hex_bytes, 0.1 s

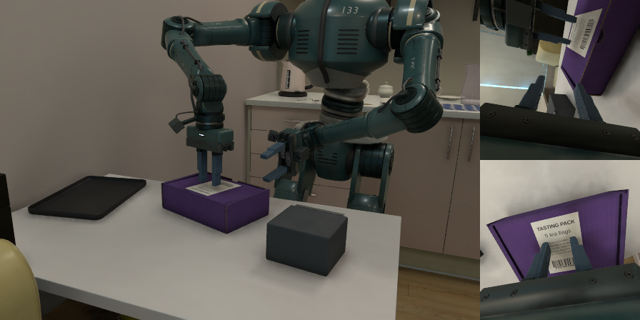R -68 289 911, -1 100 -2, -74 1 67, 34. L 69 267 941, -65 21 -73, 13 98 16, 50. Base. Camera 377, 0 26 97, 100 -1 0

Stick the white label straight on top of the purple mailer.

7C97FA827800800800B2072B7C77E380580280B8BA800800800
